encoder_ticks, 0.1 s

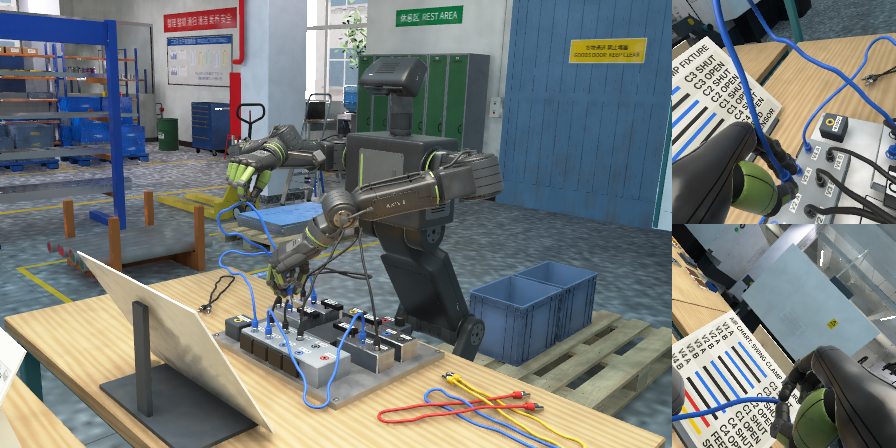R joints 90 12 -75 90 31 -71 54, 613 69 355, 52 6 -85, 78 37 50, 0, tips 17 34 107, 20 49 108, 7 45 63, -10 43 56, -22 42 51. L joints 101 44 -112 84 119 -43 -8, 554 161 175, -19 -17 -97, -76 64 4, 6, tips 15 -36 124, 23 -55 125, 6 -59 125, -10 -40 58, -21 -40 52. Torso joints 455. Base. Camera 1359 1123 612, -68 -70 -23, -72 69 3
3070,2189,1197,3077,2399,1245,2666,0,17,34,107,20,49,108,7,45,63,-10,43,56,-22,42,51,3198,2553,769,3005,3404,1561,1952,6,15,-36,124,23,-55,125,6,-59,125,-10,-40,58,-21,-40,52,455,0,0,2048

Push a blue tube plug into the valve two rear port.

3051,2184,1172,3069,2365,1271,2692,0,18,41,103,21,42,103,7,44,63,-10,43,56,-21,41,51,3143,2582,802,2991,3426,1593,1871,0,16,-47,121,22,-49,123,6,-53,123,-9,-40,58,-21,-41,52,456,0,0,2048
